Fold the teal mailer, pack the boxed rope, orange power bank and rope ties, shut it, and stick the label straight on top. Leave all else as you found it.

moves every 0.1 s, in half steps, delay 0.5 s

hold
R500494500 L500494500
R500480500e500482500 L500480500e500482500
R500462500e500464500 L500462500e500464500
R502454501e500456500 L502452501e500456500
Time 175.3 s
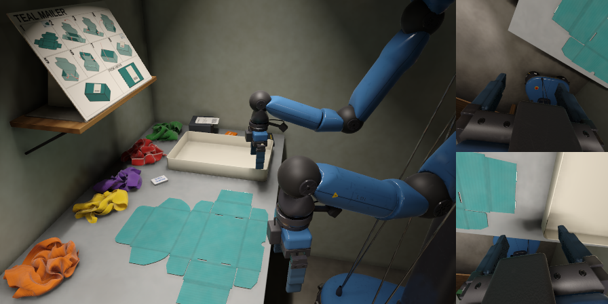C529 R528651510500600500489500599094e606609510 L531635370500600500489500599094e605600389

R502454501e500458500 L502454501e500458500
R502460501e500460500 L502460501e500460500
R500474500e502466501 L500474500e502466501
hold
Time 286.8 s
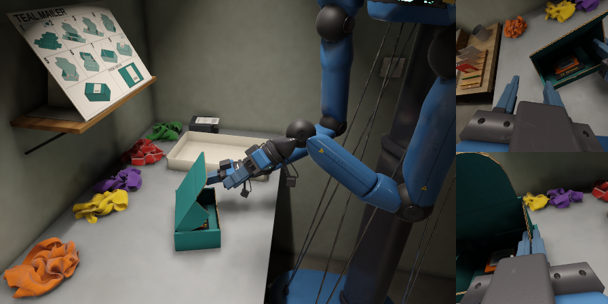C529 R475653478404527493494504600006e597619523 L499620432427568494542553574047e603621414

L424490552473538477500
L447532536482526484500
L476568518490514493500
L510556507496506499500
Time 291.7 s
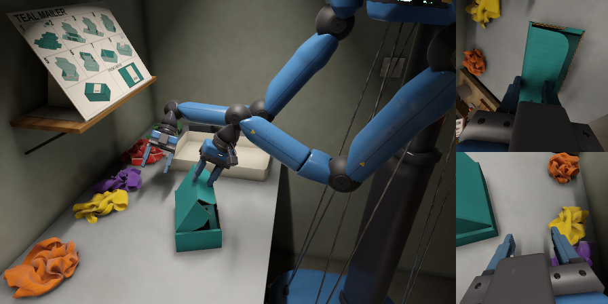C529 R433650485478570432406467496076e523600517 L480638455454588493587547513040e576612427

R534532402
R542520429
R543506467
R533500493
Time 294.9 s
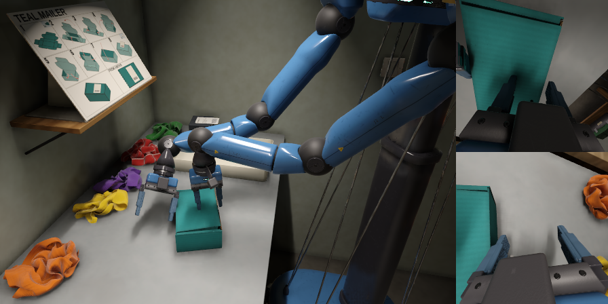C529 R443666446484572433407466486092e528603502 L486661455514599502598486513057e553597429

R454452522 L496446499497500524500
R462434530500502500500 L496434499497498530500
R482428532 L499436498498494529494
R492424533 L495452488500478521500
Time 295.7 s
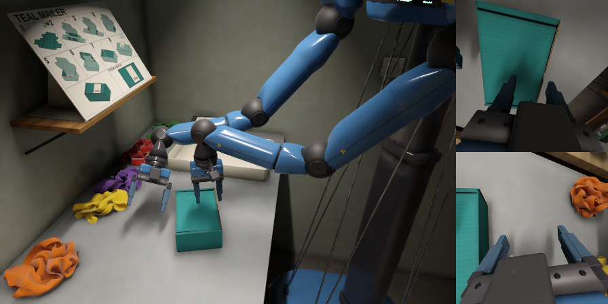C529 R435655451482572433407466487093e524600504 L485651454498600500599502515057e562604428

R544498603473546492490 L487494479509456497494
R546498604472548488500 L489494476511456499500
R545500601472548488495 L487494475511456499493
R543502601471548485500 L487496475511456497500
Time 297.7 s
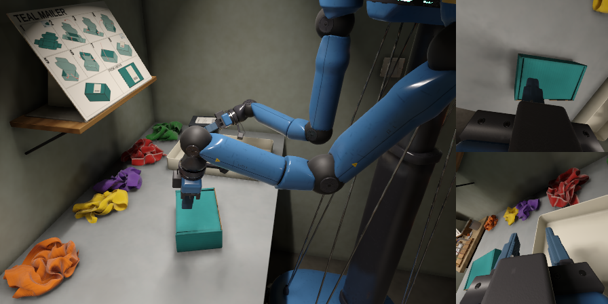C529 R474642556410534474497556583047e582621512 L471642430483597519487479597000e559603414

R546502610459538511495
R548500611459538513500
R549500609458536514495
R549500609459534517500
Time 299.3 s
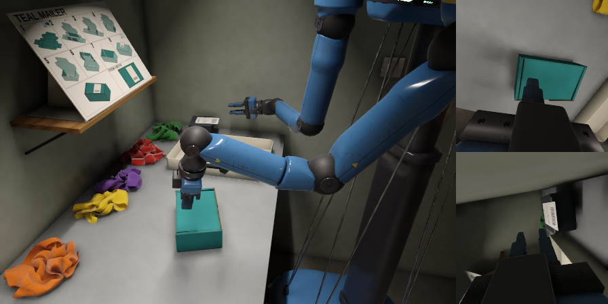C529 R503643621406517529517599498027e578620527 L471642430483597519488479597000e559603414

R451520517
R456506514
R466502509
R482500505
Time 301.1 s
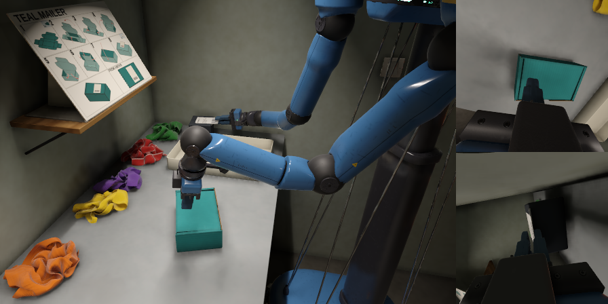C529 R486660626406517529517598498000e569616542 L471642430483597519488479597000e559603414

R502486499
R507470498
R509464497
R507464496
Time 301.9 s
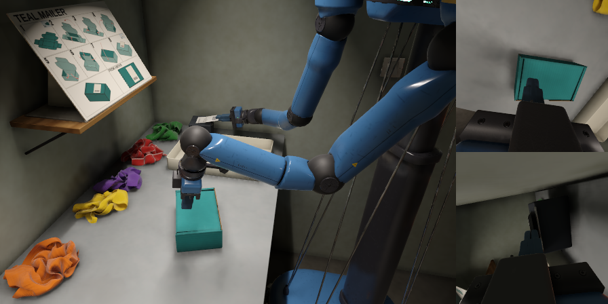C529 R487655626406517529517598497000e571617539 L471642430483597519488479597000e559603414

R486474458503500503500
R449490428505502504500
R432498413
R433500409503500503500
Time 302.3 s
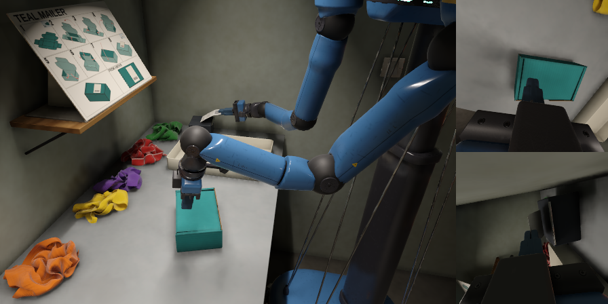C529 R491646624406517529517598497000e574619534 L471642430483597519488479597000e559603414

R438500406503498505500
R443498405501498504500
R447496405501498504500
R450498401
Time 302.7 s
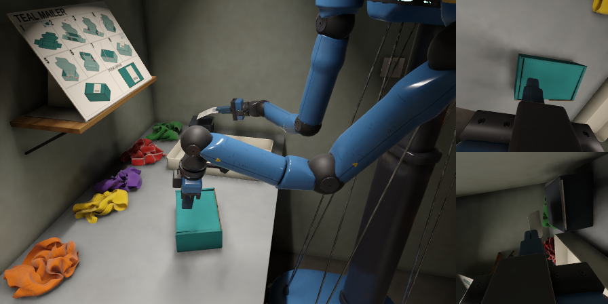C529 R483642611406515531516599499000e576620524 L471642430483597518488479597000e559603414

R453500398501498502500
R458498397501496504500
R463498395499496504500
R469498395499496502500
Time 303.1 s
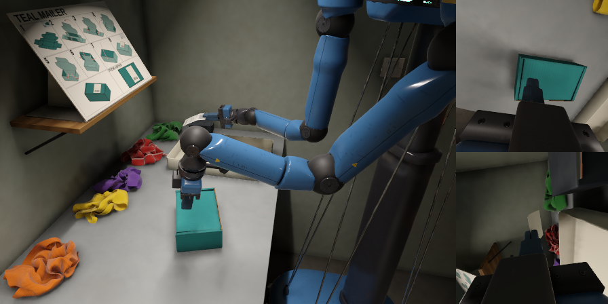C529 R470642590405512530513599501000e580621515 L471642430483597518488479597000e559603414

R475498394499496502500
R480498392499496504500
R485496389499496504500
R492498389499496502500
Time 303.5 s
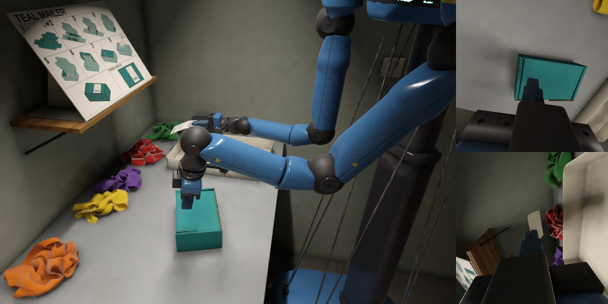C529 R461642567405510529511599501000e585621511 L471642430483597519488479597000e559603414

R500498389499494502500
R504498389499494502500
R510498390499494502500
R518498391499494502500
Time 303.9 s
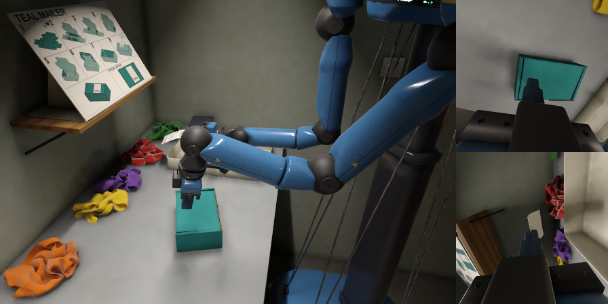C529 R456642543404508526509600501000e589621512 L471642430483597519488479597000e559603414

R525498390499494502500
R529500392499492502500
R534500393499492502500
R539500397499492502500
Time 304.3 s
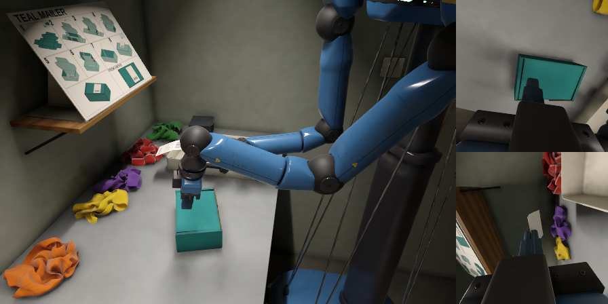C529 R457642518403507523508600501000e592621515 L471642430483597519488479597000e559603414

R543498398499492504500
R547498399499492502500
R553498401499490502500
R554500404499490502500
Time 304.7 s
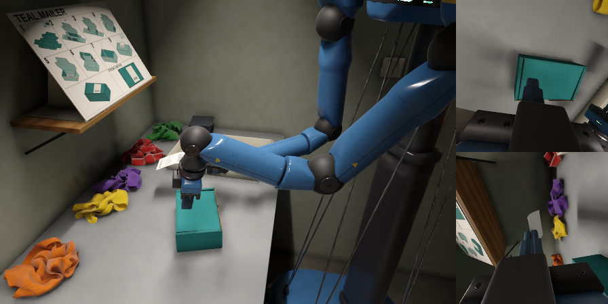C529 R464642494402506519506600501000e591621518 L471642430483597519488479597000e559603414

R558500405499492502500
R558498413498492501500
R535498446
hold
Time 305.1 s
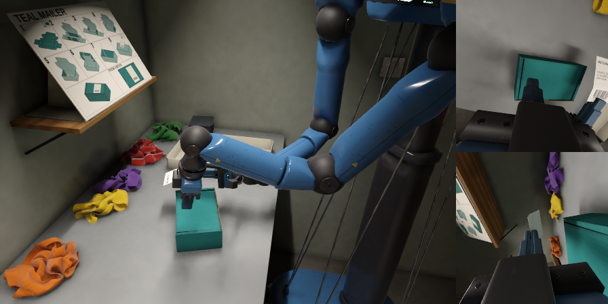C529 R475642472401504513504600500000e588621520 L471642430483597519488479597000e559603414

R498500499
hold
hold
hold
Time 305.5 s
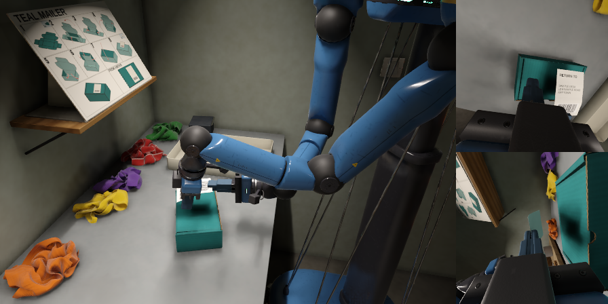C529 R486642455400503508503600500000e584621518 L471642430483597519488479597000e559603414

R502520501 L496512522
R502542499 L491526545
R502550499 L488530555
R502548501 L486528554500498500500
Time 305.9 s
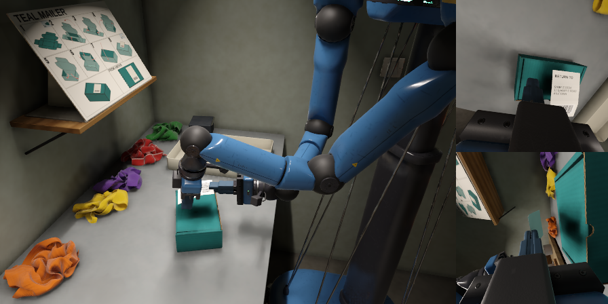C529 R486642455400504507503600500000e583621517 L471642430483597519488479597000e559603414

R504542501 L486528552
R504534501 L489530551
R502528499 L491534545
R502524499 L491538537
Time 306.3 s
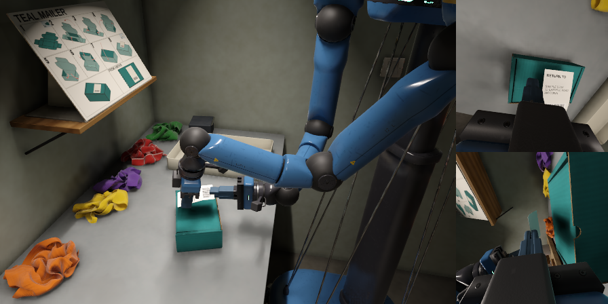C529 R487649454400503507503600500000e582621516 L470646438483597518488479597000e558602417

R500514500 L496538522
L498534508
L500528500
R502500501500500500510 L502522499
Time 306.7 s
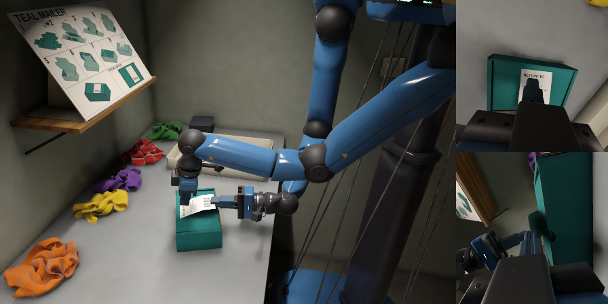C529 R487657454400503507503600500000e581621513 L467653449483597518487479597000e555599422

R502498501500500500508 L502512499
R502494501500502500513
R502494501
R504494499500500500500
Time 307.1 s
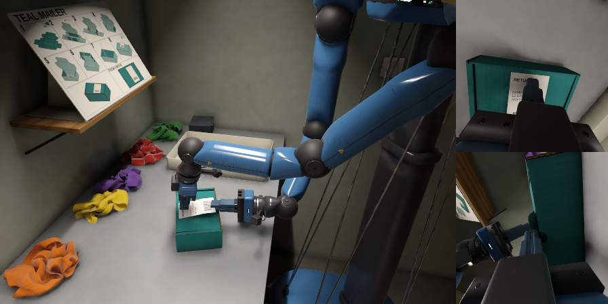C529 R487659454400503507503600500000e581621512 L466661452483597518487479597000e554598424

R527494500
R549494504
R540490527
R520484550 L504506499
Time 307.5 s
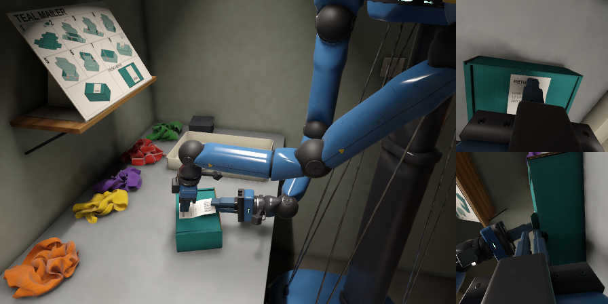C529 R487658454400503508503600500007e581621512 L466662452483597519487479597000e554598423

R506482562 L516494501
R499482565 L532486503
R499482565 L542488506
R500482561 L546498506
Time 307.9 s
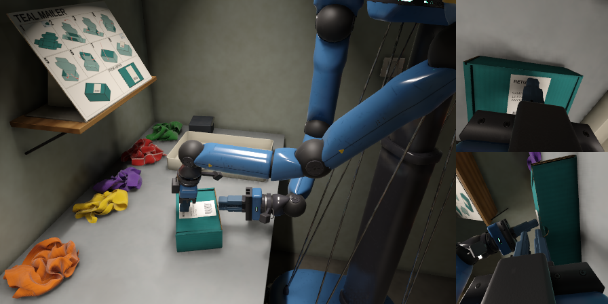C529 R495657457400504508504600500013e583621518 L466662452483597519487479597000e554598424

R501490538 L530508503
L510512501
R498500499 L498514499
L496512499
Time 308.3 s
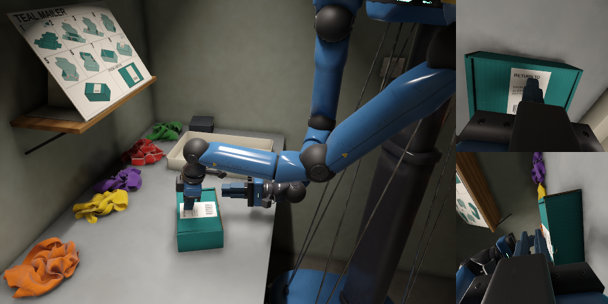C529 R495653471400504508504600500013e591619530 L472660453483597518487479597000e559603423

L498508499
L502506501
L514494502
L530484503
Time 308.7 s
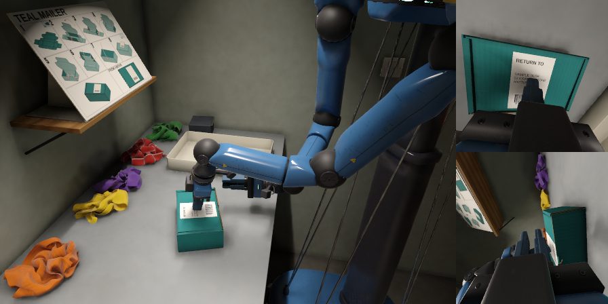C529 R496652476400503508503600500013e594618533 L476662453483597518487479597000e563605423

L541488504
L546500506
L532508505
L510512503
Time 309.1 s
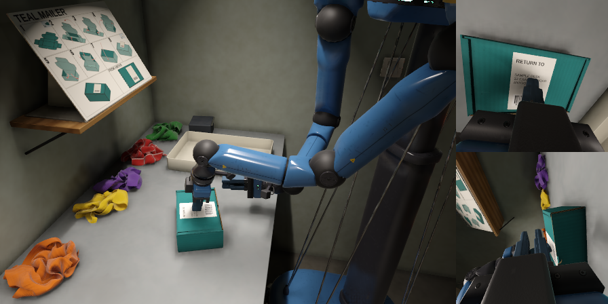C529 R495652476400503508503600500013e594618533 L477662453483597518487479597000e564606423

L498514499
L498512499
L498508499
hold
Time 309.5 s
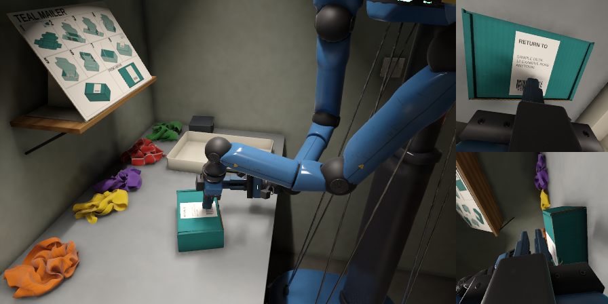C529 R496652476400503508503600500013e594618533 L485661454483597518487479597000e572611422

hold
hold
hold
hold
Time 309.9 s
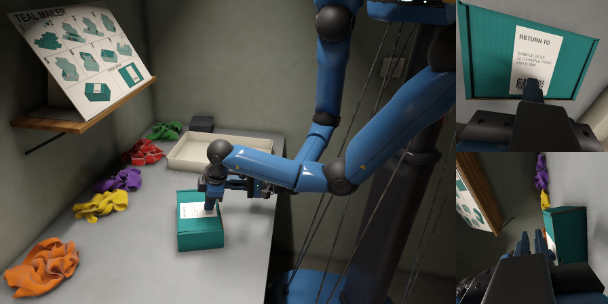C529 R496652476400503508503600500013e594618533 L485663454483597518487479597000e571611422

R498500499
R496500499
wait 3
R502486540500500500540 L498462493500500500510
R507472580500500500540 L498420480500500500533
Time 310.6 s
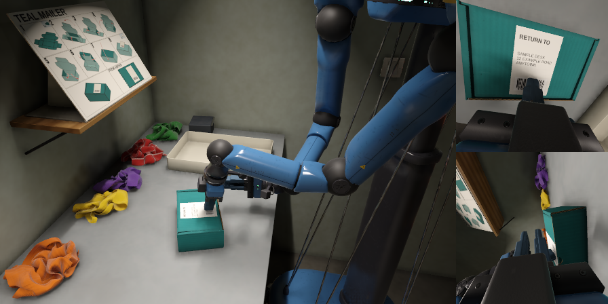C529 R495652476400503508503600500013e594618533 L485663454483597518487479597000e571610422

R513466596500500500540 L497414453
R513466588500500500540 L500432425500500500540
R510480551500500500540 L499446406500500500540
R504494514502500501540 L497452399500500500540
R498498499502500501540 L495456398500500500540
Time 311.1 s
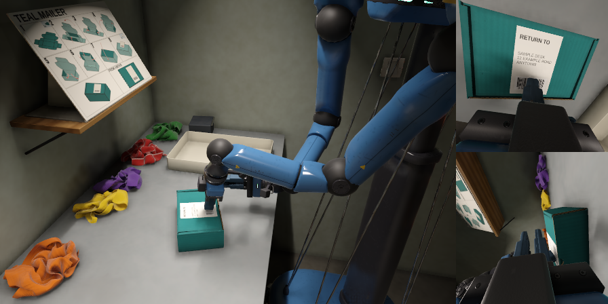C529 R495650482400504508504600500013e600616538 L485657453483597519487479597000e571610421

R498500499500500500540 L495460407498500499530
R499502502499500502540 L498476445
hold
hold
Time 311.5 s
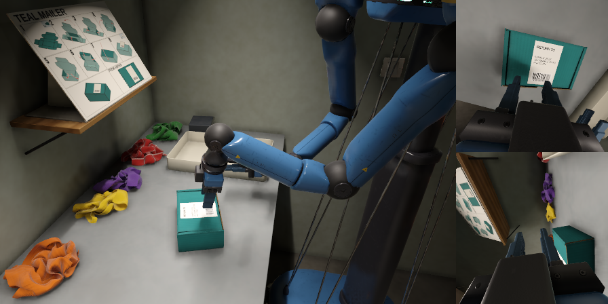C529 R498644496400504507504600500046e612612540 L485642436483597519487479597057e570610415

L501498502
hold
hold
hold
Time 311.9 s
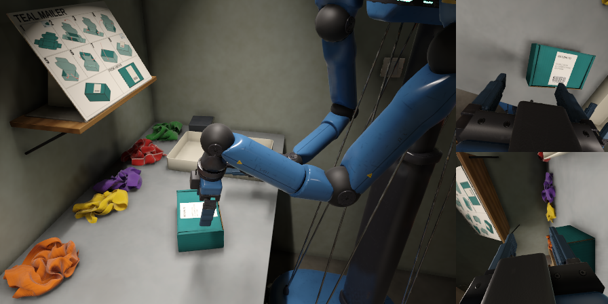C529 R497645496400503507503600500077e612612540 L484636420483597518487479597094e568609410

hold
hold
hold
hold
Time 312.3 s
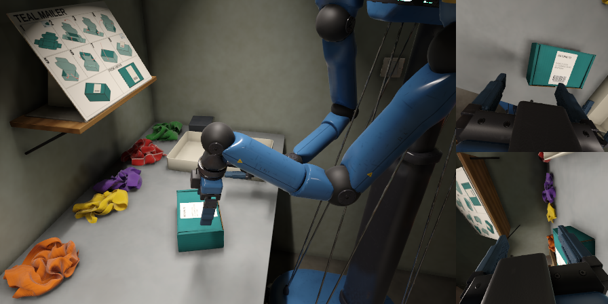C529 R498644496400503507503600500093e612612540 L484635421483597518487480597094e568609410

R501498498
hold
hold
hold
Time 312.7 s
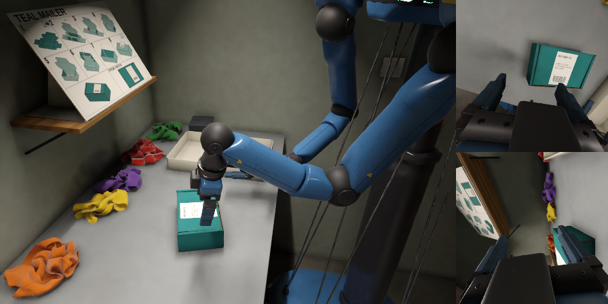C529 R497644496400503507503600500093e612612540 L484635421483597518487480597094e568609410

hold
hold
hold
hold
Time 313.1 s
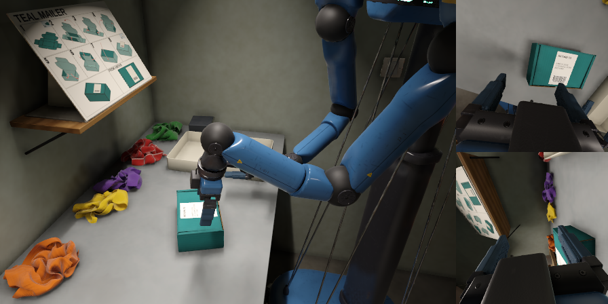C529 R498644496400503507503600500093e612612540 L484635421483597518487480597094e568609410

hold
hold
hold
hold
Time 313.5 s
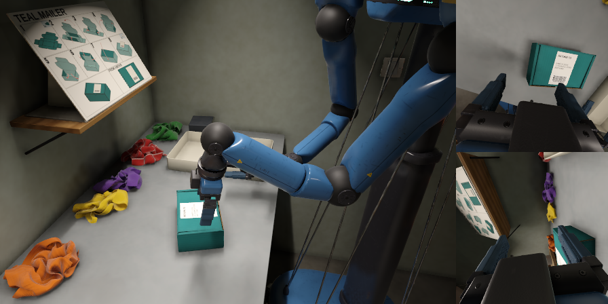C529 R498644496400503507503600500093e612612540 L484635421483597518487480597094e568609410

hold
hold
hold
hold
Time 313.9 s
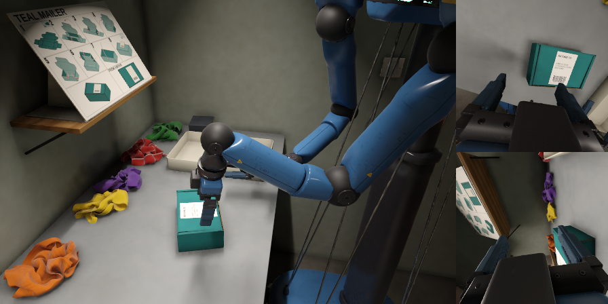C529 R498644496400503507503600500093e612612540 L484635421483597518487480597094e568609410

done
